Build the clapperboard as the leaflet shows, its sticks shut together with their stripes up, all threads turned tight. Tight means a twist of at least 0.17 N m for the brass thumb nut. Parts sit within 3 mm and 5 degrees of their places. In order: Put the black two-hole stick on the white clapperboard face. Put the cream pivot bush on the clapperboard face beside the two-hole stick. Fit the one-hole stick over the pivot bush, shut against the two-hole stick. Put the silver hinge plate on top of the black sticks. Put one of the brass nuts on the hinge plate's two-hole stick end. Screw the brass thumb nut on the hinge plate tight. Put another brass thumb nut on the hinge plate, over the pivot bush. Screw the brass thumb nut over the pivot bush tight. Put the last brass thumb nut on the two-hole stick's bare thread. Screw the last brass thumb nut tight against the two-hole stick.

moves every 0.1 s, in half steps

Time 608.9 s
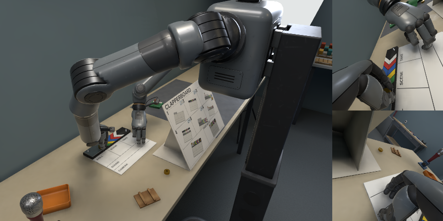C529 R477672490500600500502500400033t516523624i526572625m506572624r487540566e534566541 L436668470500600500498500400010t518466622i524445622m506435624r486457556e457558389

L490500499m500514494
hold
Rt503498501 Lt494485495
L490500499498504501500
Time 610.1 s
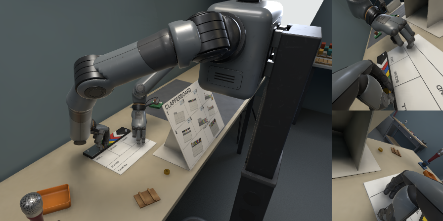C529 R477672490500600500502500400034t516522623i526572625m506572624r487540566e534567541 L436668469500600500468500405009t516466622i524446622m506435624r486457556e456558395

L488500503500516500500
L488500503500530500500
Rt502499501 L489500502500534500500
L489500502500530500500t495490496
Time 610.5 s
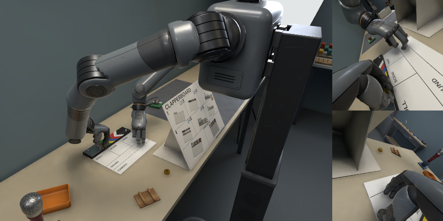C529 R477672490500600500502500400035t518521623i526572625m506572624r487540566e534567541 L436668469500600500453500412008t516465622i524447622m506435624r486457556e457559399

L490500504500520500500
Rt502499501
hold
Rt501499500
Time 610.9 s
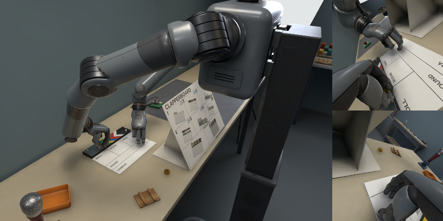C529 R477672490500600501502501400034t518521624i526572625m506572624r487540566e534566541 L435668470501600500445500416007t516465622i524447621m506435624r486457556e457560402

hold
Rt501499500
L492500503499500503500t496494498i500499500m500511496
Lt499498499i500499500m500504499
L494498502t500501500m500499500
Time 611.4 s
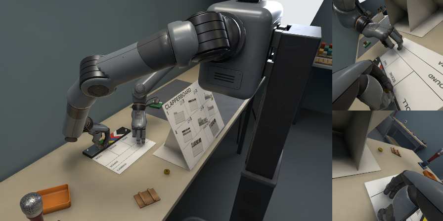C529 R477672490500600500502500400034t517521624i526572625m506572624r487540566e534567541 L435668470500600500445500417008t517466622i524447621m506435625r486457556e457560402

Lt499501500i500499500m500499500
Lt499502500i500498500m500498500
Lt498503500i500497500m500498499
Rt501500500 L497498502t498507500i501491501m500495499r500501502
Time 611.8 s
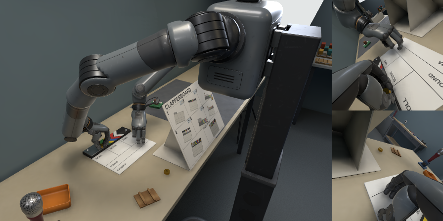C529 R477672490500600500502500400034t517521624i526572625m506572624r487540566e534567541 L435668469499600500445499417014t517468622i524444621m506431624r486457556e457560402

L497496502t498514501i501484503m500490500r500501505
L499492503t500513501i502483503m500492500r500502507
Rt500500501 L501486502t500509501m500497500r500502506
L503482501500498500500t501503501m500501500r500501505
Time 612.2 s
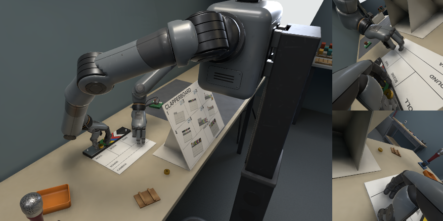C529 R477672490500600500502500400034t517522624i526572625m506572624r487540566e535567541 L435665470499600500445499416039t516481623i526427625m506424624r487460563e456558401

L513480494500494500500i500498500r500500504
L528482487500488500500
L552488477500478500500
L574494468500468500500
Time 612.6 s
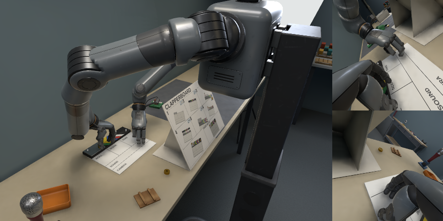C529 R477672490500600501502501400034t517522624i526572625m506572624r487540566e534566541 L443662466499600499456499410039t517481624i526426624m506425624r487460567e454552393

Rt500499500 L593498460500460500500
L599498459502458499500
L605500457502458499500
L605498457500456500500
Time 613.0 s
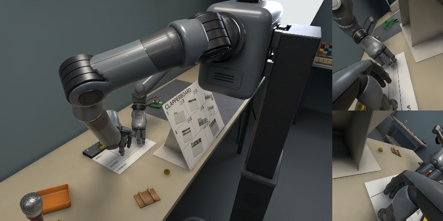C529 R477672490500600501502501400034t517522624i526572625m506572624r487540566e534566541 L465662457499600500487500401039t517481624i526426624m506425624r487460567e458551373

L604498458500456500500e555536411
L601500458500458500500e563542420
L603500457500458500500e569544429
L601500458500458500500e570544439
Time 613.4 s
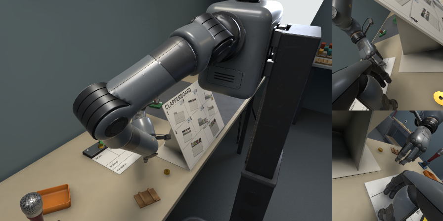C529 R477672490500600500502500400034t517522624i526572625m506572624r487540566e534566541 L487661447500600500519500402039t517481624i526426624m506425624r487460567e471559355

L597500458501458502500e568540450
L590502462500460500500
L572506471500470500500
L551512480500480500500
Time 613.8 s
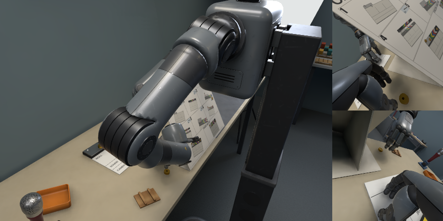C529 R477672490500600500502500400034t517522624i526572625m506572624r487540566e534566541 L505662439499600500544501410039t517481624i526426624m506425624r487460567e485567346

L526516488500488500500
L507518496
L500514500
L498508501
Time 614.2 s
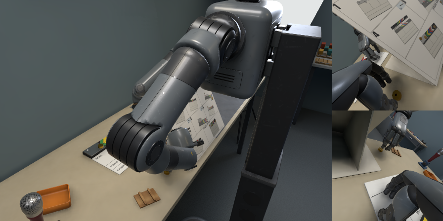C529 R477672490500600500502500400034t517522624i526572625m506572624r487540566e534566541 L507665438499600500548501412039t517481624i526426624m506425624r487460567e488570346

L499504503
hold
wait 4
L499500498
hold
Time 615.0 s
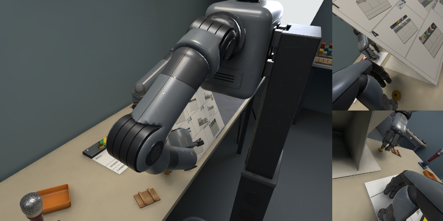C529 R477672490500600500502500400034t517522624i526572625m506572624r487540566e535566541 L507665438499600500547501412039t517481624i526426624m506425624r487460567e488570346

hold
hold
L498504501
L501508502
L501514502499500498500
